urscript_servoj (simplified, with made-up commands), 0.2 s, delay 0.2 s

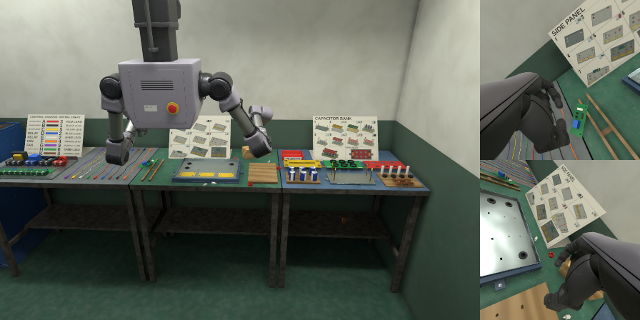R joints 8 30 106 51 -79 -30, 497 -338 965, 2 1 -100, 76 66 2, 34, tips 15 10 125, 23 73 126, 5 43 74, -11 40 66, -27 38 60. L joints 3 12 124 10 -90 7, 460 310 1007, 0 0 -100, -100 0 0, 9, tips 15 -30 108, 22 -63 110, 5 -44 74, -11 -40 66, -27 -38 59. Torso joints 552. Base. Camera -1226 -388 1599, 91 6 -40, 6 -100 -1
right: servoj([0.1449, 0.5152, 1.8559, 0.8987, -1.3841, -0.5275])
right: rq_move(166)
right: set_thumb([0.015, 0.010, 0.125])
right: set_index([0.023, 0.073, 0.126])
right: set_middle([0.005, 0.043, 0.074])
right: set_ring([-0.011, 0.040, 0.066])
right: set_little([-0.027, 0.038, 0.060])
left: servoj([0.0456, 0.2115, 2.1701, 0.1795, -1.5635, 0.1203])
left: rq_move(232)
left: set_thumb([0.015, -0.030, 0.108])
left: set_index([0.022, -0.063, 0.110])
left: set_middle([0.005, -0.044, 0.074])
left: set_ring([-0.011, -0.040, 0.066])
left: set_little([-0.027, -0.038, 0.059])
set_torso([0.552])
set_base([0.000, 0.000, 0.0000])

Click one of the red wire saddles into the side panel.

right: servoj([-0.2099, 0.6995, 2.0165, 1.0306, -1.1157, -0.5504])
right: rq_move(208)
right: set_thumb([0.015, 0.022, 0.125])
right: set_index([0.022, 0.066, 0.125])
right: set_little([-0.027, 0.037, 0.060])
left: servoj([0.0454, 0.2092, 2.1702, 0.1753, -1.5633, 0.1181])
left: set_thumb([0.015, -0.029, 0.108])
left: set_index([0.023, -0.062, 0.110])
left: set_little([-0.027, -0.037, 0.059])
